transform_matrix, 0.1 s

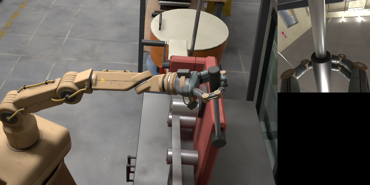R 203 -601 1388, 4 -95 31, 100 6 7, 16, tips 0 -16 108, 10 14 109, -10 14 109. Camera -421 -660 1891, 67 31 -67, 45 -89 3
matrix: 0.088 0.995 0.037 0.203 -0.310 0.063 -0.949 -0.601 -0.947 0.072 0.314 1.388; gripper: 0.016; thumb: 0.000 -0.016 0.108; index: 0.010 0.014 0.109; middle: -0.010 0.014 0.109

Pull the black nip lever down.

matrix: 0.094 0.995 0.026 0.200 -0.308 0.054 -0.950 -0.597 -0.947 0.082 0.312 1.387; gripper: 0.015; thumb: 0.000 -0.018 0.108; index: 0.010 0.013 0.109; middle: -0.010 0.013 0.109
